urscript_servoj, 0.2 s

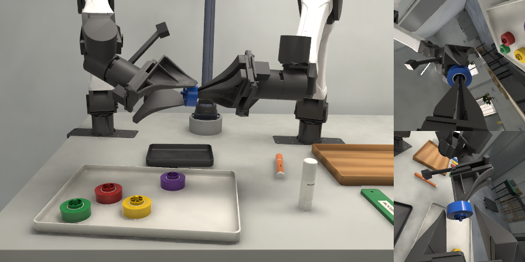R joints 19 3 117 14 40 94, 373 -24 1002, 19 88 -43, 69 20 70, 62. L joints 23 9 134 -59 35 49, 371 -2 996, 21 -98 6, 71 11 -69, 4. Camera 1082 34 1152, -95 -5 -31, -6 100 2
servoj([0.3321, 0.0452, 2.0365, 0.2387, 0.6924, 1.6329]) # right
rq_move(45) # right
servoj([0.3976, 0.1485, 2.3345, -1.0224, 0.6154, 0.8547]) # left
rq_move(240) # left

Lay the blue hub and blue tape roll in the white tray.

servoj([0.3264, 0.0702, 1.9942, 0.3025, 0.6573, 1.5819]) # right
rq_move(24) # right
rq_move(255) # left
